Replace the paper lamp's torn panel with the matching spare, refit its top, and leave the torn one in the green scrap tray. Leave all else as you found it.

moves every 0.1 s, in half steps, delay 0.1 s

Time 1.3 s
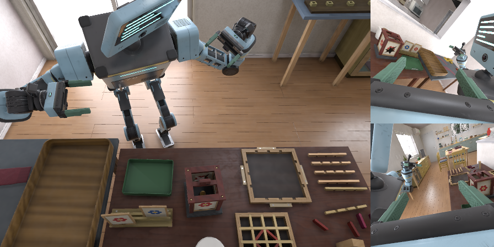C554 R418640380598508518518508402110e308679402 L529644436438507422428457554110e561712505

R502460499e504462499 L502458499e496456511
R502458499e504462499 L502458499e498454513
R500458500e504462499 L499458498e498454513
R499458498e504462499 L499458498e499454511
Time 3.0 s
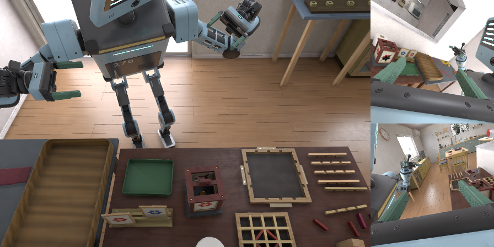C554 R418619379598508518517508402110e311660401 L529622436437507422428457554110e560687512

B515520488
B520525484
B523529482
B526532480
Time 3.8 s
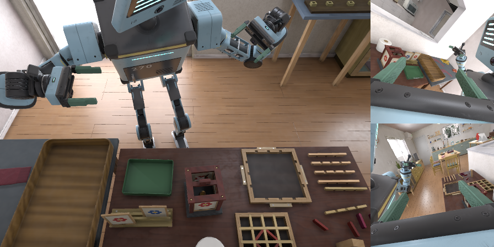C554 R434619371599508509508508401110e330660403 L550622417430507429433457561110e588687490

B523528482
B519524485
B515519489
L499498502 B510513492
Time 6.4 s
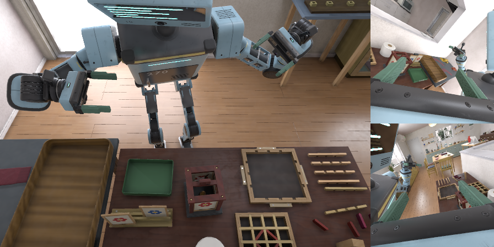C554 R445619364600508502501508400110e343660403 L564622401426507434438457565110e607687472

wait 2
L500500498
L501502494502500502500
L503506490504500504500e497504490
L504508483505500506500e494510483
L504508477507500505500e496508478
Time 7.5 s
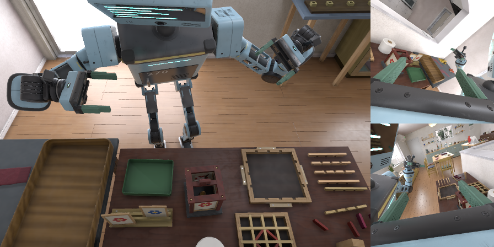C554 R445619364600508502501508400110e343660403 L565626393425508435441447561110e606689466

L493522452515502508500e492508459
L489524449517502508500e491506455
L484526443519504506500e489504451
L477528438521504506500e488502445
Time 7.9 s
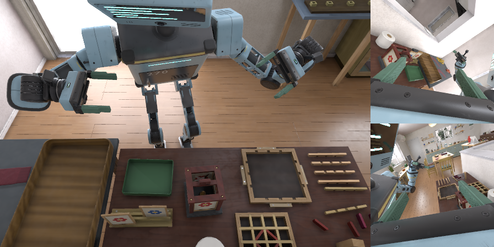C554 R445619364600508502501508400110e343660403 L563631383423510438446437556110e604691457

L469530437523504504500e486500443
L461532436522504502500e486498441
L455532434522504500500e483494437
L449536433524504497500e481492436
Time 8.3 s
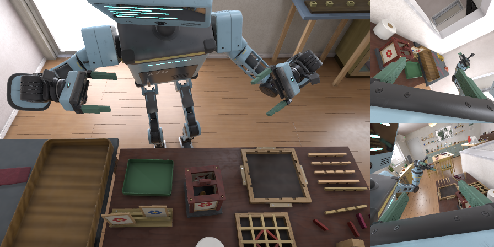C554 R445619364600508502501508400110e343660403 L555637369420518443450427547110e601691445

L443536434525504493500e481484434
L435536436525504489500e481480434
L431538441525504485500e479476434
L430538445524502483500
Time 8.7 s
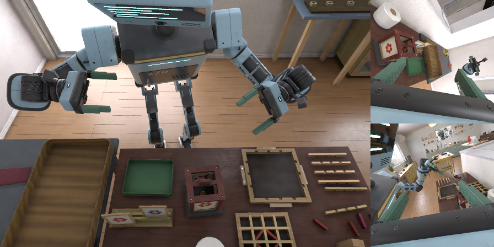C554 R445619364600508502501508400110e343660403 L544644357419531450448423536110e597688430

L428540447522502480500
L430540451520500478500
L433540457519498474500e476462440
L437540460517496472500e478456444
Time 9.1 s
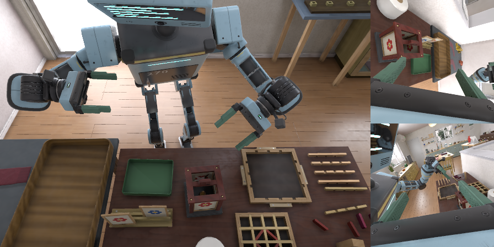C554 R445619364600508502501508400110e343660403 L526653344426553459435427523110e591682416

L444540464515494468500e476454448
L450538465511492467500e475454452
L458536468509490467500e475452456
L469534469507490467500e476452460
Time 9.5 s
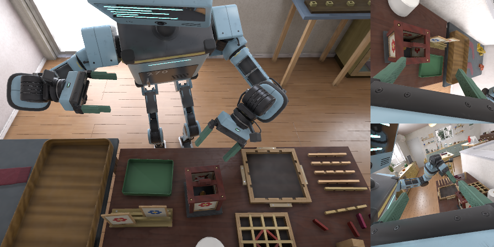C554 R445619364600508502501508400110e343660403 L514662336443573462419443514110e586672405

L477530470503490468500e476454464
L483526474501488468500e477454468
L491524475499486468500e479456472
L497518474497488468500e479458476
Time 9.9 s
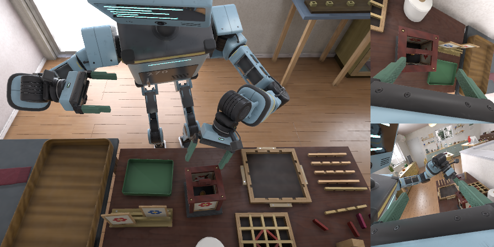C554 R445619364600508502501508400110e343660403 L510668330466585460407465505110e581662397

L501514476497488472500e482460480
L506508479495488474500e484462484
L508508481494490477500e484468486
L508504481494490479500e487472489
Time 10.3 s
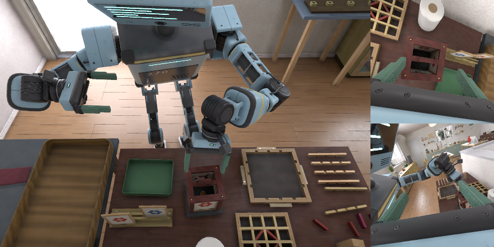C554 R445619364600508502501508400110e343660403 L510671325488588455401485497110e577653392

L508502485494492483500e489474491
L509500487495494486500e491480493
L507498489497494488500e491486495
L505498493497496492500e494490497
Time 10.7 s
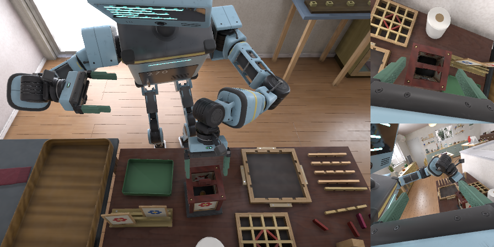C554 R445619364600508502501508400110e343660403 L512672322502587451400497492110e574647390

L504498496498498496500
hold
hold
hold
L494528503500502500460
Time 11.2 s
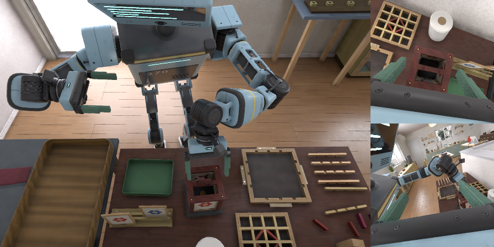C554 R445619364600508502501508400110e343660403 L513672321505586450400500491110e573646389

L490554505500504500460
L492560503500502500464
L498548500
L500534500
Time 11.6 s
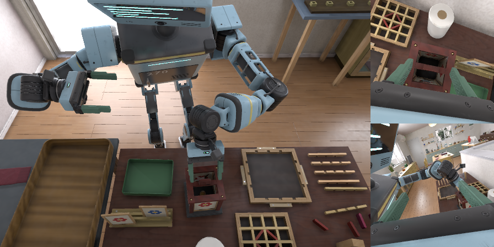C554 R445619364600508502501508400110e343660403 L511680322504586449400500492074e573651390

L500522500
hold
L500504500
L500500500500500500460
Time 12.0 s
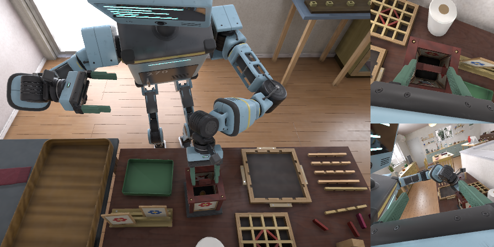C554 R445619364600508502501508400110e343660403 L511685322504586449400500492067e574654391

L500500500500500500460
L500500500500500500460
L500500500500500500460
L500500500502500500490
